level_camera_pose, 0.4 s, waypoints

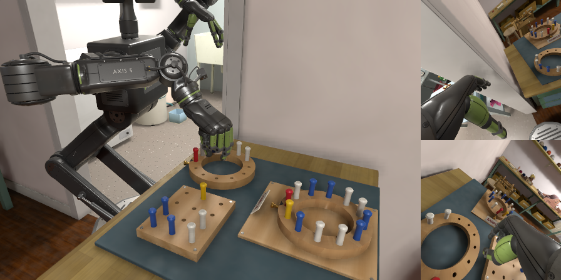R 15 335 629, 2 100 0, 87 -2 -49, 12, tips 15 28 124, 16 66 126, 6 44 74, -10 41 65, -21 39 59. L -28 132 1052, 0 100 0, -96 0 26, 96, tips 15 12 123, 21 -106 124, 4 -106 125, -13 -107 122, -28 -104 102. Camera 441, 0 43 90, 100 0 0
R504584407502600500587498451012t500500500i500500500m500500500r500500500l500500500 L493533513500600500404500526096t500500500i500500500m500500500r500500500l500500500

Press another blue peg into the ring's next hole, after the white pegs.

R478587377499600500586501449012r500499500l500500501
